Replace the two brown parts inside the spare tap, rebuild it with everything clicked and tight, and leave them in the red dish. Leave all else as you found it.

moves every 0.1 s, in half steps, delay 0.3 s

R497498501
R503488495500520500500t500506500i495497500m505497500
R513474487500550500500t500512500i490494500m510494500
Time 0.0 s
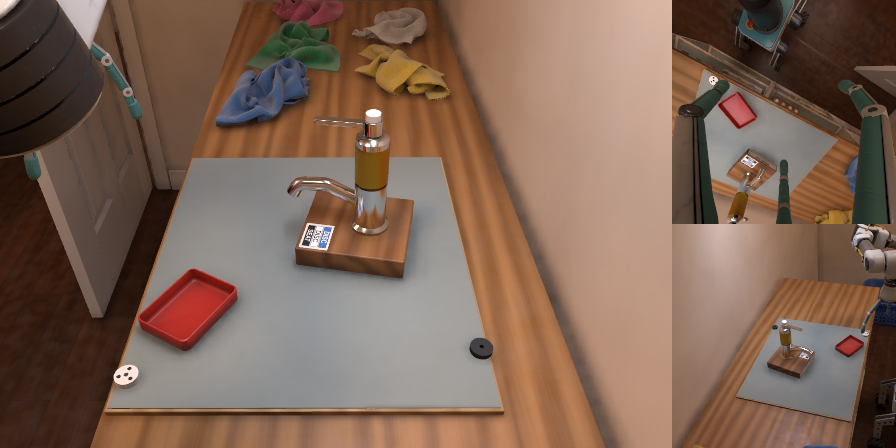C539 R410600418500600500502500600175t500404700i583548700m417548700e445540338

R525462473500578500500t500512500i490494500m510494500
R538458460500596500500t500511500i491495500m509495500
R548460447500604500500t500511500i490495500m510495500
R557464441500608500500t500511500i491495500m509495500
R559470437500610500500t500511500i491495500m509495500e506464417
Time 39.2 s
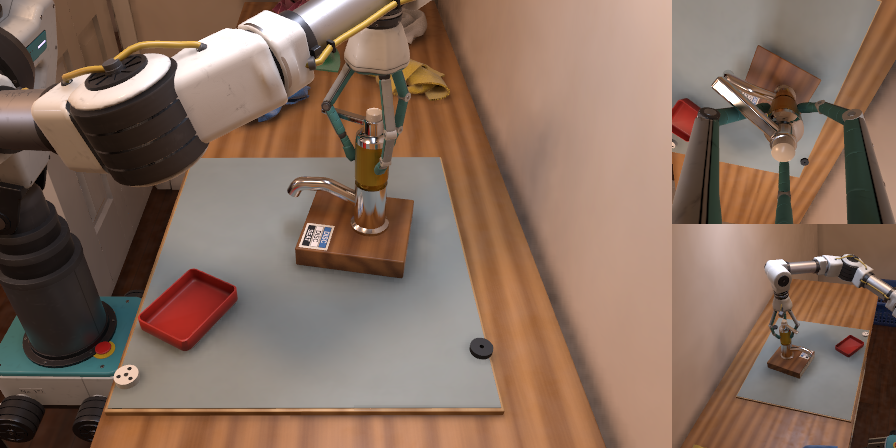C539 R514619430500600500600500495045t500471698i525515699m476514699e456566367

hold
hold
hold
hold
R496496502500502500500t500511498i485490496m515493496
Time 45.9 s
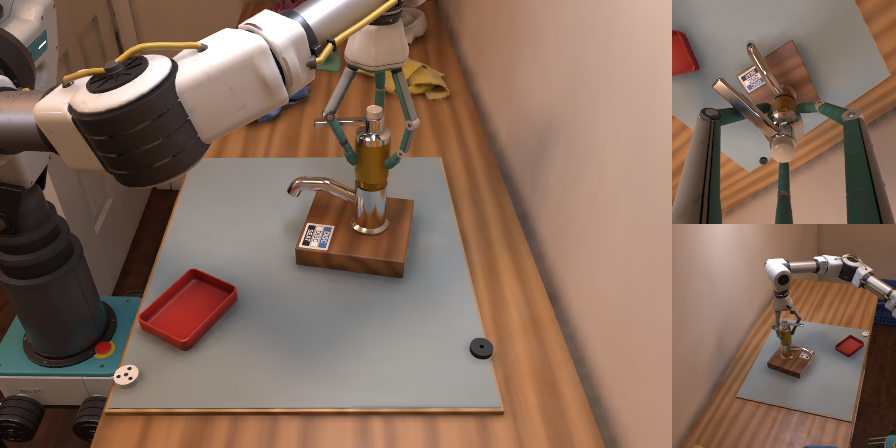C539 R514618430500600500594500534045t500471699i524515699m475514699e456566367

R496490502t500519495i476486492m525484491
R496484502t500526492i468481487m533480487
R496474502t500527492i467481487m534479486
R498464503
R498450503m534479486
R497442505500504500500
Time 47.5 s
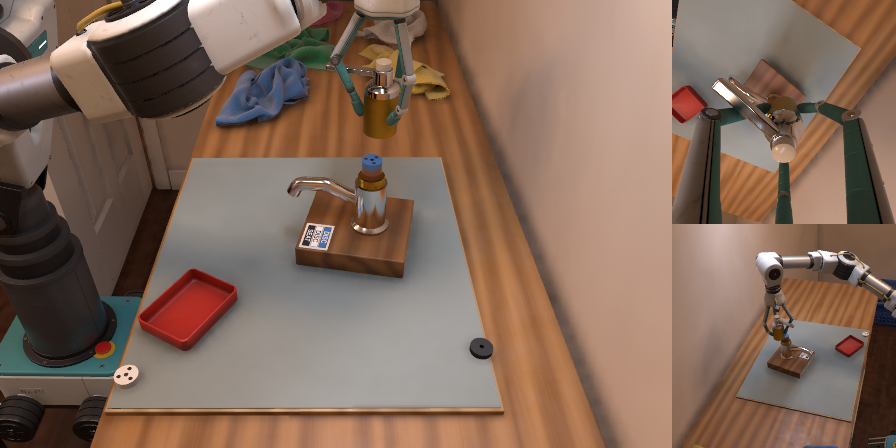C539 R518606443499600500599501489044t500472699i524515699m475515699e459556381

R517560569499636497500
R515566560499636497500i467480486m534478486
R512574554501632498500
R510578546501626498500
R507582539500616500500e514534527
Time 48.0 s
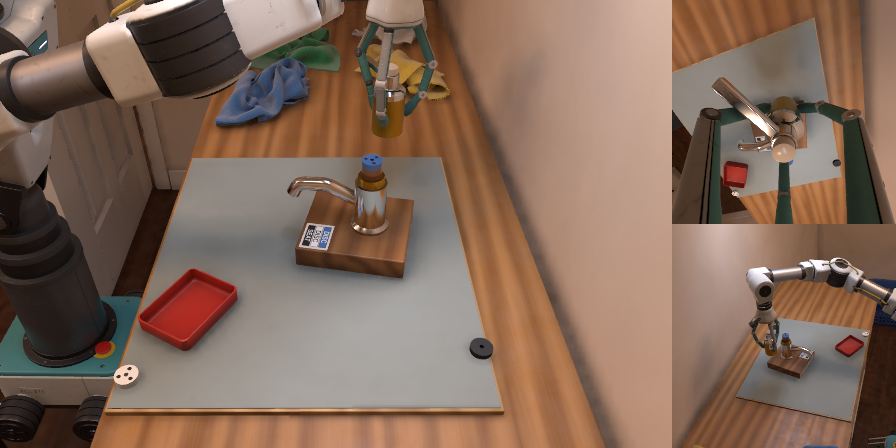C539 R523617460499600500552500415044t500472699i524515699m475515699e464559395

R505584531500604500500
R502588524500592500500
R501590517500580500500
R500586512500566500500
R498578508500552500500
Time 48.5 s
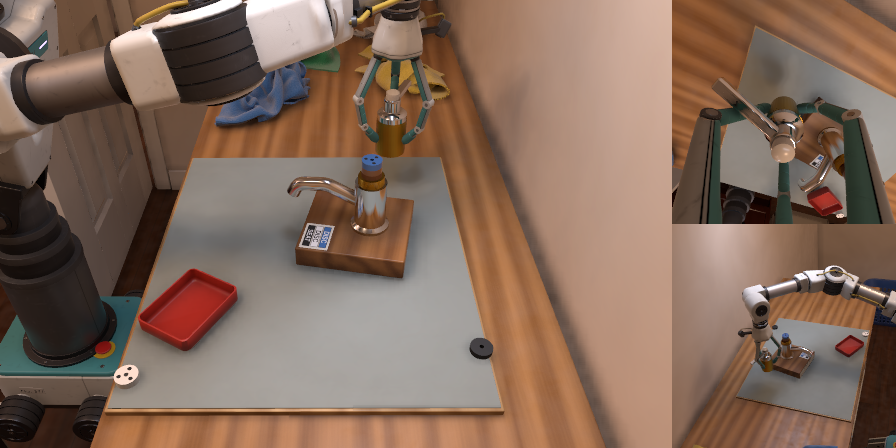C539 R525633468499600500476500403044t500472699i524514699m475514699e467565400

R497560505499534497500
R496542502
R497522501
R497508501500502500500
hold
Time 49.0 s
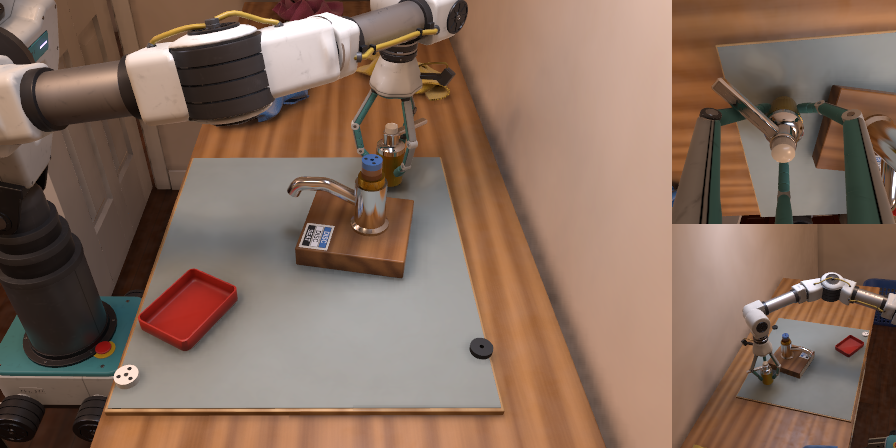C539 R525649469499600500442500419044t500472699i524514699m475514699e468571400

hold
hold
hold
R498498503
hold
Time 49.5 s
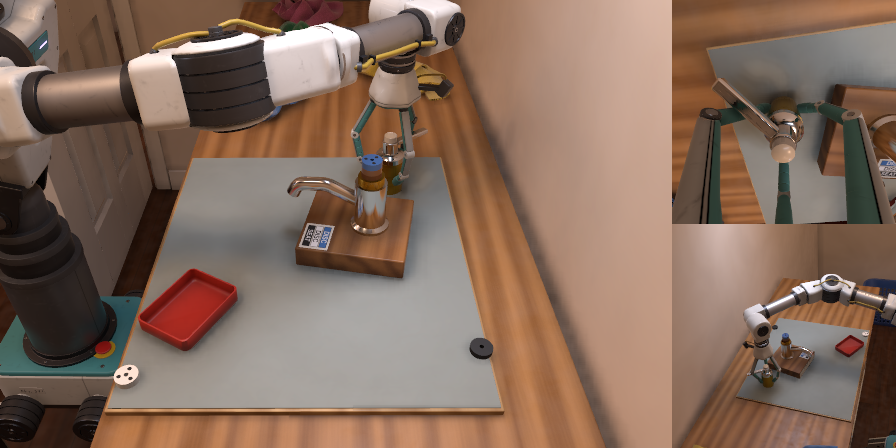C539 R525652469500600500439500421044t500472699i524514699m475514699e468573400

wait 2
R497498501t500513497i483490495m518489495
Rt500499500i500500501m500500501
R497496501i501500500m499500500
R497492501500496500500t500499500i501501500m499501500
R497478501500476500500t500499500i501501499m499501499
R497460501500450500500t500498500i502501500m498501500
R499442502500416500500t500498500i502501500m498501500
R499434502500392500500
R498430503500392500500i502501500
R497426501500406500500t500499500
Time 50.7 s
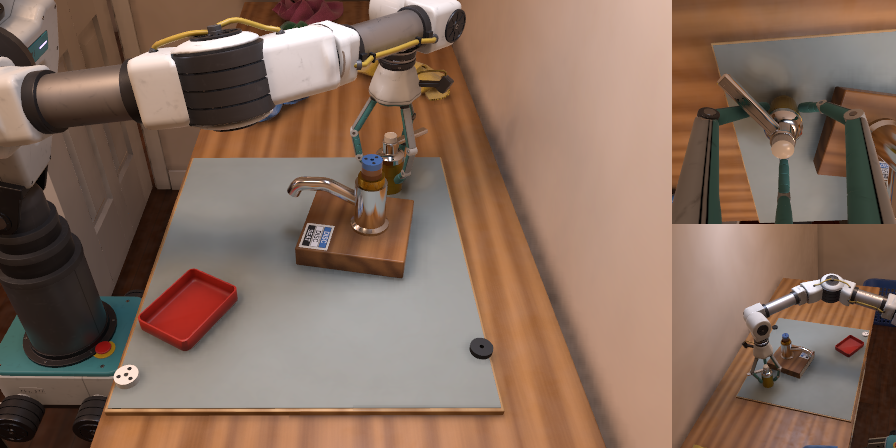C539 R525650469499600500447500415051t500468699i527516699m472516699e468572400

R497412498500438500500
R495398490
R488386469
R480384441
R472398411
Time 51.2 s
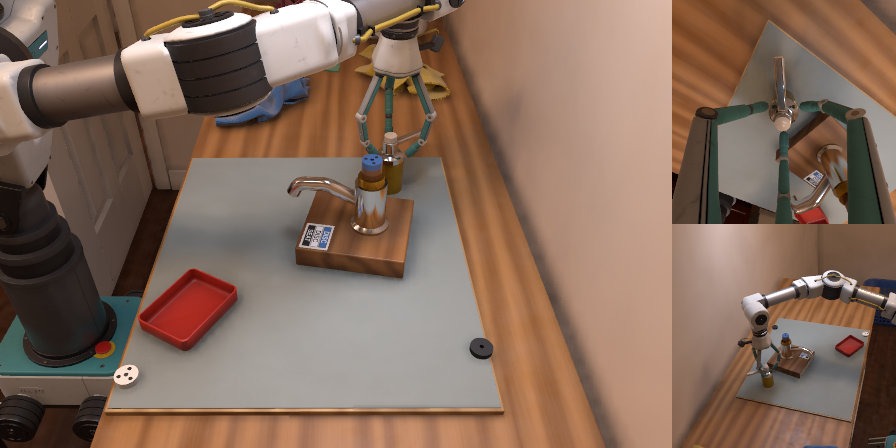C539 R525637469499600500507500400054t500466699i529517699m471517699e467568401

R465418388
R460440373500500500500
R458458368
R459478370
R462496384
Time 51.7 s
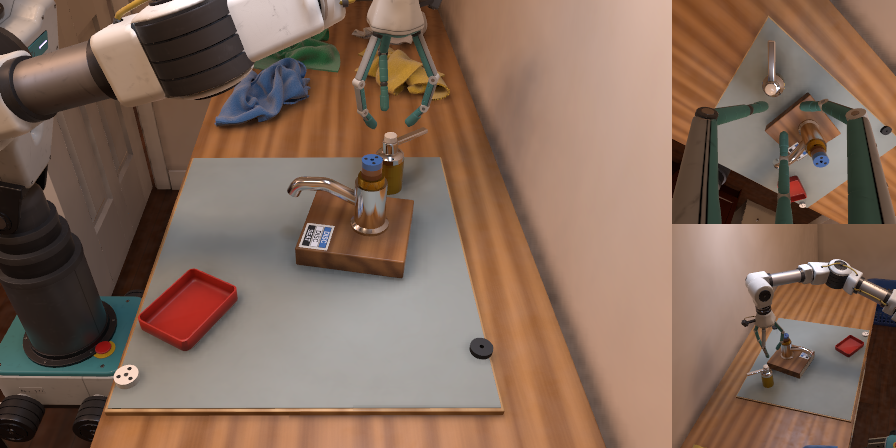C539 R522617457500600500513500401055t500466699i529517699m471517699e463558391

R472518415
R481532451
R491528480
hold
R497504501
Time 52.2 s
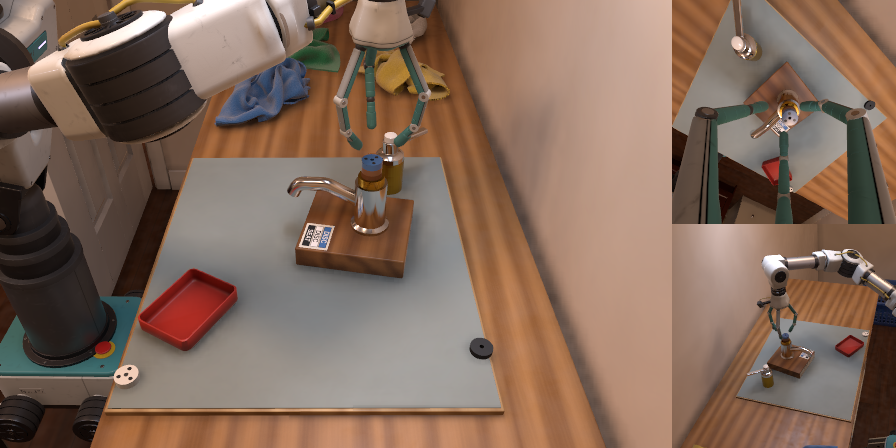C539 R515613432500600501513501401055t500466699i529517699m471517699e454559368

hold
hold
hold
hold
hold
hold
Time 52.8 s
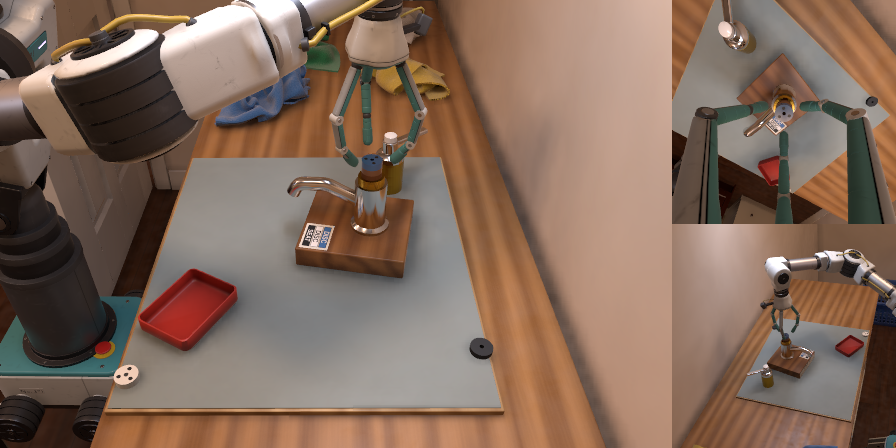C539 R514617430500600500513500401055t500466699i529517699m471517699e454560367

R501510503t500504500i497497500m504498500
R501518503
R501520503t500504500i497498500m504498500
Rt500504500i496498500m503498500e501506498
Rt500504499i495497499m506497498
Rt500515496i481489494m520489494
Rt500501500i498499500m502499500
Rt500508499i490494498m510494498
